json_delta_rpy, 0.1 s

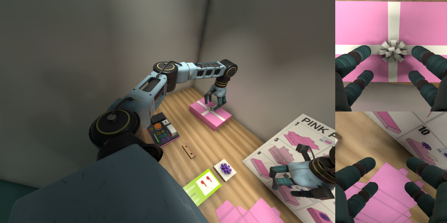R 478 -56 116, 0 0 -100, 65 -76 0, 36, tips 19 -26 131, 19 26 131, -19 26 131, -19 -26 131. L 584 365 105, -1 0 -100, -9 100 0, 48, tips 19 32 131, 19 -32 131, -19 -32 131, -19 32 131. Base. Head 60 46. Camera 95 70 562, 35 60 -72, 86 -51 0

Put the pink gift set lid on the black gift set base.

{"right": {"grip": 0.32}, "left": {"position": {"x": 0.4, "y": 0.2, "z": 0.2}}}
